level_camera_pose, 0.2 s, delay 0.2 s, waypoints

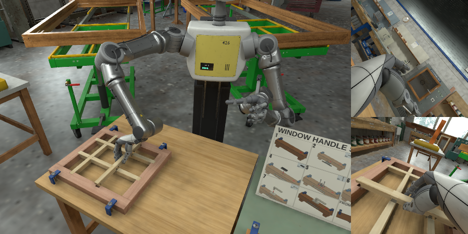R -247 763 789, -22 95 -24, -88 -8 47, 15, tips 17 40 135, 27 72 138, 7 71 138, -11 77 131. L 219 418 688, -91 -16 -39, -41 14 90, 104, tips 9 10 133, 25 -112 135, 6 -113 135, -11 -113 131. Base. Camera 821, 0 56 83, 100 0 0
R438691447478595476412492547015t500500500i500500500m500500500r500500500 L555604422409484461459514590104t500500500i500500500m500500500r500500500 B500500500

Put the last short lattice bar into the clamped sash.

R438696447479595476412493547001t504518494i499493498m500490497
